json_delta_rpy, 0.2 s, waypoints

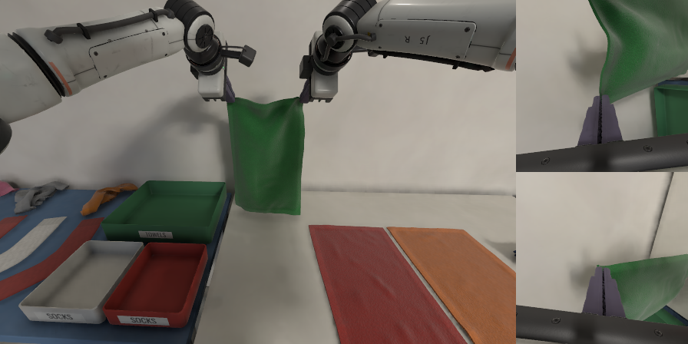R 766 -129 1253, 86 4 -50, -50 2 -86, 1. L 776 80 1254, 86 -11 -50, -50 3 -87, 2. Base. Head 0 26. Camera 162 0 1316, 90 0 -44, 0 -100 0

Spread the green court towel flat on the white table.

{"right": {"position": {"x": -5.0, "y": -1.0, "z": -5.0}, "rotation": {"roll": 0.1, "pitch": -0.1, "yaw": -0.1}}, "left": {"position": {"x": -6.0, "y": 0.0, "z": -5.0}, "rotation": {"roll": 0.0, "pitch": -0.1, "yaw": 0.0}, "grip": 0.01}, "base": {"forward": -0.1, "left": 0.0, "turn_left": 0.0}}
